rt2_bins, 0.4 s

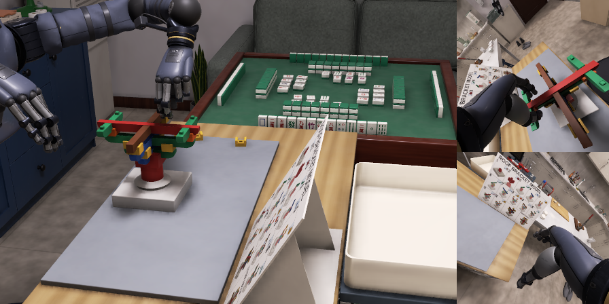R 425 -335 329, 0 0 -100, 100 0 0, 96, tips 15 -12 123, 21 106 124, 4 106 125, -13 107 122, -28 104 102. L 512 98 230, -1 4 -100, -4 100 4, 37, tips 15 -21 125, 24 -73 126, 7 -73 126, -10 -41 60, -22 -40 54. Camera 1033 -1199 743, -26 87 -41, 96 28 -2

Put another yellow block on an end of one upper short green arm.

0 128 128 128 128 128 128 0 128 128 128 128 128 128 128 128 128 128 128 128 128 128 128 98 187 132 123 127 132 147 128 128 128 128 128 128 127 128 128 128 129 132 128 128 130
